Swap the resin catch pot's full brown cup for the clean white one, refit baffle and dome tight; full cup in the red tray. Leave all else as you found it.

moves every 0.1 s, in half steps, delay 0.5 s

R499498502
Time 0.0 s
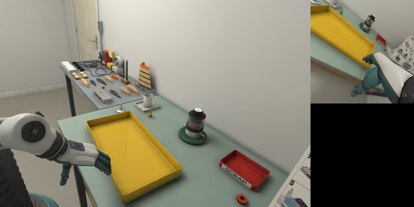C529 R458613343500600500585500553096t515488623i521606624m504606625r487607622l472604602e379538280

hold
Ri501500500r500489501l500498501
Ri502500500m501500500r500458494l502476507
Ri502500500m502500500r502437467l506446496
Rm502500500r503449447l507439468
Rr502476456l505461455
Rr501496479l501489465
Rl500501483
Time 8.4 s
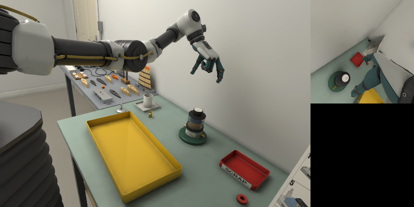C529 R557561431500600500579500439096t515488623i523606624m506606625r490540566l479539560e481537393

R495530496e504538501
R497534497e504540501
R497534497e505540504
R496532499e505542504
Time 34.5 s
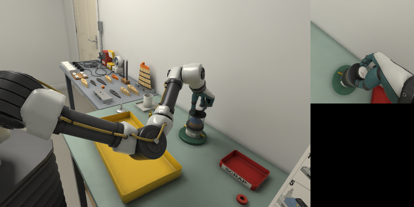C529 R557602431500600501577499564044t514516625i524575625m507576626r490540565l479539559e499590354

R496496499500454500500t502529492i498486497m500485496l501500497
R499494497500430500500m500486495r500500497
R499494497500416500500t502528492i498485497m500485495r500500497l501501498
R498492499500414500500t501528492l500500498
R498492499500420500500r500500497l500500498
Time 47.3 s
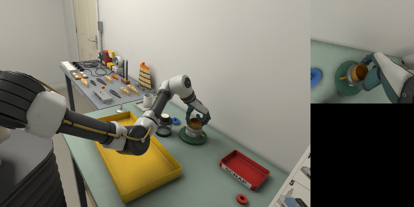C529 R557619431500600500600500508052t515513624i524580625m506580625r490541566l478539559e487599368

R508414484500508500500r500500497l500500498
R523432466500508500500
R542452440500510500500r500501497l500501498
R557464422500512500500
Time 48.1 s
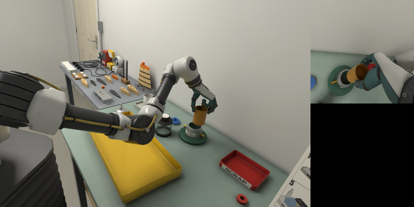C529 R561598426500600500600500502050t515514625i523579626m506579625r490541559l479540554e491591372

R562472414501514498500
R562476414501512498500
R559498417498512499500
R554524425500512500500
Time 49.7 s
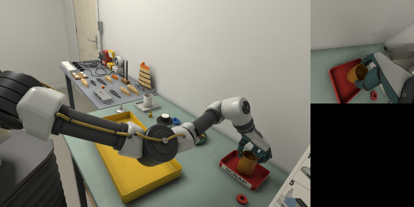C529 R600621379500600500597500474050t515514625i523579626m506579625r490542556l478542551e505582343

hold
hold
R494498498t501509499i500495499m500496499
Rt500503500i500498500m500499500
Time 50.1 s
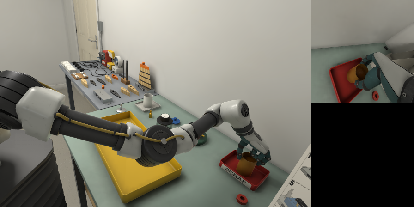C529 R600622378500600500597500474050t515514625i523579626m506579625r490542556l478542551e505583343

Rt500499500i500501500m500501500
R494494498t500499500m500501500
R494480498500494500500t500497500i500503500m500503500
R496462501500486500500t500495500i500505500m500505500
R490440505500478500500t500494500i500506500m500506500r500498503l500499501
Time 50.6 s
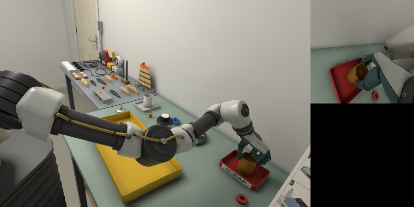C529 R600622378500600500597500474050t515514624i524579625m506579625r490542556l478542551e505583343

R480430514500470500500r500498506l501498505
R462440536500466500500t500498500l500498504
R444460559500468500500l500500504
R432480574502472501500r500500502l500499504
R429492581502474501500r500500502l501499504
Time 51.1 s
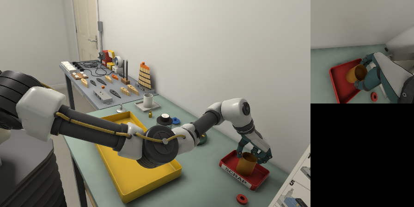C529 R600619379500600500598500479057t515511625i524583626m506582625r490542556l478542551e506581341

R425500586502474501500r500500502
R427502587500476500500r500500502
R429502583500476500500r500500502
R428502585499476502500
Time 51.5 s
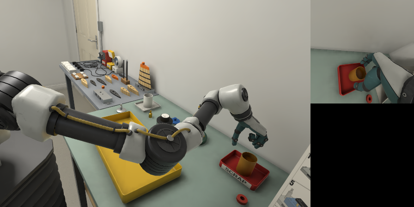C529 R593608386500600500600500501065t515506625i524587626m506586625r490540562l478540555e508574331

R426500584499476502500
R425500586500476500500
R428502585500476500500
R429502583500476500500
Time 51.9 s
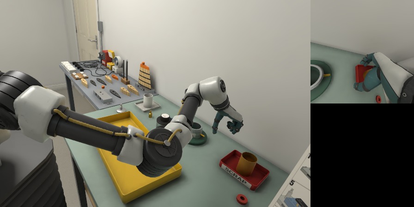C529 R578608404501600500598499520065t515506625i524587626m506586625r490540564l479539559e506581336

R427502582500476500500
R429500583502476501500
R429500583502476501500
R428500585500476500500
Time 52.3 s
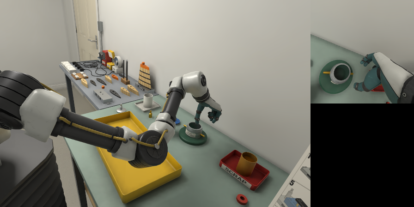C529 R563609422500600500593500537065t515506625i524587626m506586625r490540565l479539559e499592351

R426502584501476498500
R429500583501476498500
R429500581500476500500
R428500585502476501500
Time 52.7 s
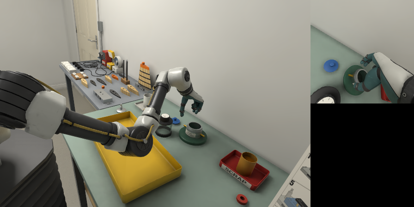C529 R548610440500600500585500552065t515506625i524587626m506586625r490540565l479539559e488598367

R429502583502476501500
R426500584500476500500
R426500584500476500500
R426500584503476499500
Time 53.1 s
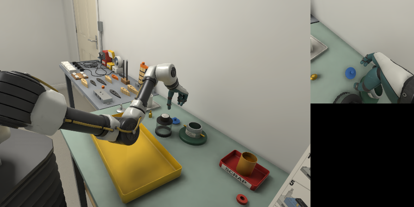C529 R532611458500600500574500567065t515506625i524587626m506586625r490540565l479539559e476599382

R432500580503478499500
R434500574500478500500
R449498556500484500500
R466498537502490501500
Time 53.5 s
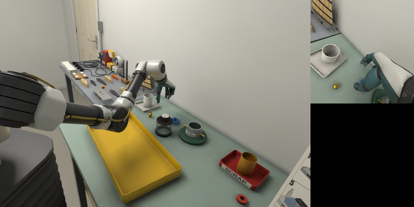C529 R517612476500600500561500579065t515506625i524587626m506586625r490540565l479539559e465595394

R481498519503494499500
hold
hold
hold
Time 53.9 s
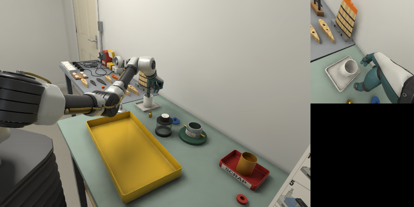C529 R503613494500600500547501588065t515506625i524587626m506586625r490540565l479539559e456585405

hold
hold
R499496497
hold
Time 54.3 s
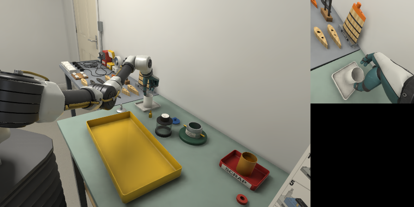C529 R498613499500600500542500591065t515506625i524587626m506586625r490540565l479539559e453581407

R499494497
R499494497
hold
R497500497
R497514497
R499530497
R499536497
R499534497t500504500i500496500m500495500
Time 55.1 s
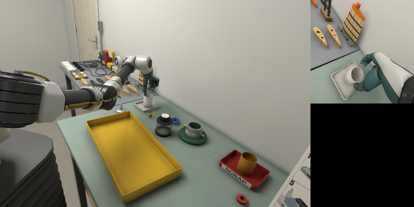C529 R498613499500600500542500591065t515506625i524587626m506586625r490540565l479539559e453581407

R497520497
R497506497500500500500t500504500i500496500m500495500
Rt500504500i500496500m500495500
Rt500504500i500495500m500495500
